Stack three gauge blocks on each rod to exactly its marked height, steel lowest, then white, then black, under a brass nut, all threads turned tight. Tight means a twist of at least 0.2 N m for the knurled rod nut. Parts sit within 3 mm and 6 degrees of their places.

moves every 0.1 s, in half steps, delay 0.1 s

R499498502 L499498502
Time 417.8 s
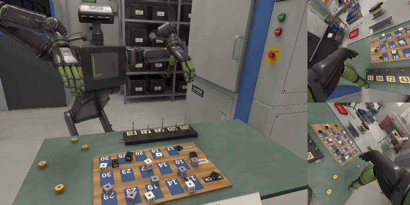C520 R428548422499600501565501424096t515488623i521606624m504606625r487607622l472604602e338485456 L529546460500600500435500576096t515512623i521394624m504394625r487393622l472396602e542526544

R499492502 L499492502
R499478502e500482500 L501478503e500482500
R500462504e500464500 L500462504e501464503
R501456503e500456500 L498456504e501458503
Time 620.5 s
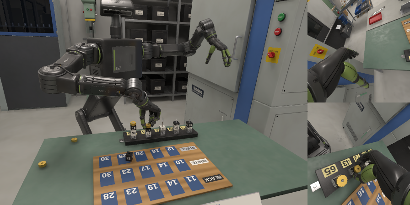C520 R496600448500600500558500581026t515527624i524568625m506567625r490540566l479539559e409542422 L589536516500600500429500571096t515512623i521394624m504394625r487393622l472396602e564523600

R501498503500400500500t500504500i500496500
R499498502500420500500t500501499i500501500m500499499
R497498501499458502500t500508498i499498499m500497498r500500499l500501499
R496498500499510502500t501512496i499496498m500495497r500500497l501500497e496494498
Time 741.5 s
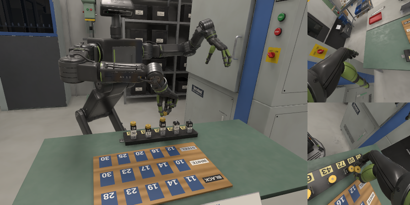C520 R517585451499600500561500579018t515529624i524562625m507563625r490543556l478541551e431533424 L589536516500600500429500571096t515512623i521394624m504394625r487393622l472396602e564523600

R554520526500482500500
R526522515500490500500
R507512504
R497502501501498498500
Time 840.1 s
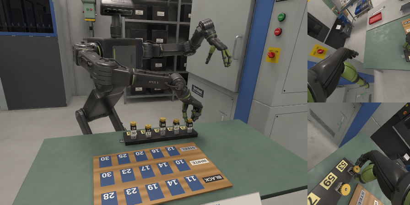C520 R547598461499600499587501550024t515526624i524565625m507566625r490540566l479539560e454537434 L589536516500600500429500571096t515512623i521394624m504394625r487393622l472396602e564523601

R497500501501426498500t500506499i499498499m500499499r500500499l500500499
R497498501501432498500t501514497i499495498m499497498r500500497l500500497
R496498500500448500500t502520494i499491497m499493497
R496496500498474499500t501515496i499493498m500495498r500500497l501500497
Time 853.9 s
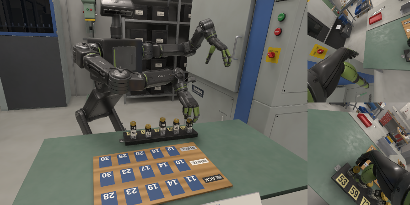C520 R547598462500600500554499416034t515522624i524571626m506572625r490541566l479539560e465548446 L589536516500600500429500571096t515512623i521394624m504394625r487393622l472396602e564523600

R498484499
R498470499
R497444501
R496420500
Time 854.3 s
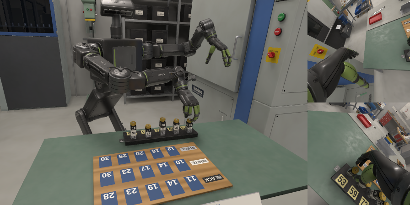C520 R547593462500600499554499416034t515522624i524571626m506572625r490541566l479539560e466545446 L589536516500600500429500571096t515512623i521394624m504394625r487393622l472396602e564523600

R496408500502498501500e511450496
R497406501e510448498
R496424503e510460503
R496450503e509472504
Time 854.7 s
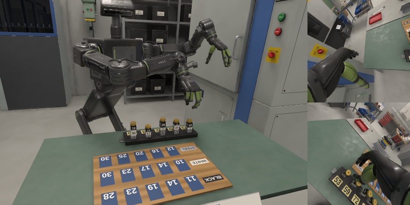C520 R547576462500600500554500416034t515522624i524571626m506572625r490541566l479539560e467537445 L589536516500600500429500571096t515512623i521394624m504394625r487393622l472396602e564523600

R496474498
R496490498
hold
hold
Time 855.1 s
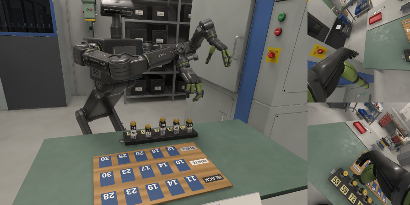C520 R547569462500600500554500416034t515522624i524571626m506572625r490541566l479539560e467533445 L589537516500600500429500571096t515512623i521394624m504394625r487393622l472396602e564523600

hold
hold
hold
hold
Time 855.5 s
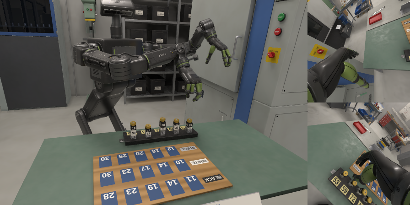C520 R547569462500600500554500416034t515522624i524571626m506572625r490541566l479539560e467533445 L589536516500600500429500571096t515512623i521394624m504394625r487393622l472396602e564523600

hold
hold
hold
hold
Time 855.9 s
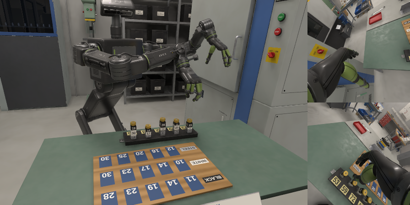C520 R547569462500600500554500416034t515522624i524571626m506572625r490541566l479539560e467534445 L589536516500600500429500571096t515512623i521394624m504394625r487393622l472396602e564523600

done
